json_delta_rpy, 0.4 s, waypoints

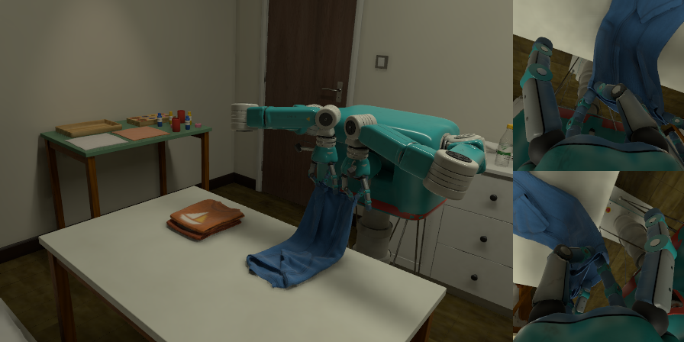R 268 -65 192, 0 0 -100, -93 37 0, 0, tips 0 -15 122, 76 0 122, 0 -2 124, -76 0 122. L 293 63 191, 0 0 -100, 93 -37 0, 0, tips 0 1 122, 76 0 122, 0 -13 122, -75 0 122. Base. Camera 1293 643 655, -67 -66 -33, -71 71 3

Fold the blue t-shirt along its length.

{"right": {"position": {"x": 40.1, "y": -2.9, "z": 2.5}, "rotation": {"roll": 0.2, "pitch": 0.3, "yaw": 0.6}, "thumb": {"thumb_x": 0.0, "thumb_y": 16.0, "thumb_z": -9.0}, "index": {"index_x": 0.4, "index_y": 0.0, "index_z": 0.0}, "middle": {"middle_x": 0.0, "middle_y": -26.4, "middle_z": -21.2}, "ring": {"ring_x": -0.4, "ring_y": 0.0, "ring_z": 0.0}}, "left": {"position": {"x": 42.8, "y": -1.8, "z": 3.3}, "rotation": {"roll": 0.7, "pitch": -0.1, "yaw": 0.5}, "thumb": {"thumb_x": 0.0, "thumb_y": -17.3, "thumb_z": -12.6}, "index": {"index_x": 0.3, "index_y": 0.0, "index_z": 0.0}, "middle": {"middle_x": 0.0, "middle_y": 24.2, "middle_z": -16.1}, "ring": {"ring_x": -0.3, "ring_y": 0.0, "ring_z": -0.1}}}
